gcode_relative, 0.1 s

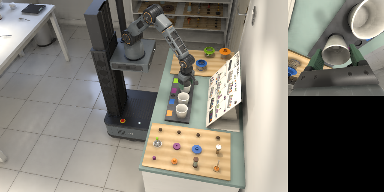R 462 -252 91, 0 0 -100, -63 -78 0, 71. Base. Camera 541 -1440 1268, -20 65 -73, 97 22 -8

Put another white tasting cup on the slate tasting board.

G91 G1 X0.0 Y-0.2 Z-3.4 A0.0 B0.0 C0.0 S66.3
